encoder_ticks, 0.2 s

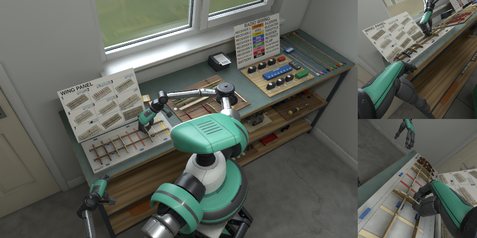R joints 88 67 -84 109 103 -51 -32, 493 -170 905, 5 4 -100, 40 92 6, 0, tips 15 39 124, 23 54 125, 7 53 125, -10 43 56, -22 42 51. L joints 48 85 -58 118 124 -36 -42, 423 205 873, -4 -36 -93, -62 74 -26, 96, tips 15 12 123, 21 -106 124, 4 -106 125, -13 -107 122, -28 -104 102. Torso joints 222. Base. Camera -156 567 2106, 34 -57 -75, -84 -55 4
3045,2807,1089,3288,3218,1472,1687,0,15,39,124,23,54,125,7,53,125,-10,43,56,-22,42,51,2599,3018,1389,3392,3462,1638,1565,96,15,12,123,21,-106,124,4,-106,125,-13,-107,122,-28,-104,102,222,0,0,2048

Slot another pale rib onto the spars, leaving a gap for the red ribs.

3038,2806,1087,3287,3214,1479,1684,0,17,53,119,22,47,122,6,46,121,-10,43,55,-21,41,51,2599,3018,1389,3392,3462,1638,1565,96,15,12,123,21,-106,124,4,-106,125,-13,-107,122,-28,-104,102,222,0,0,2048
